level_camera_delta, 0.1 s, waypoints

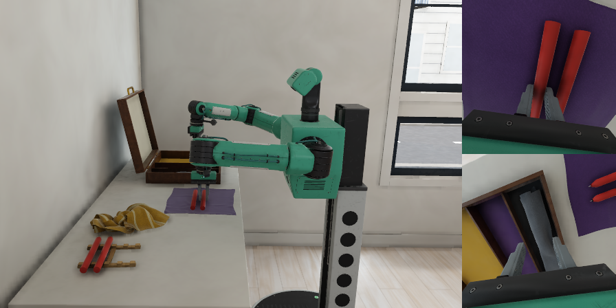R -166 510 2050, -1 100 0, -16 -1 -99, 48. L -113 666 1756, 0 100 0, -100 0 -2, 20. Base. Camera 686, 0 25 97, 100 -2 0

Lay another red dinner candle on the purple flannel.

R500500500500500500500 L500500500500500500510 B500500500
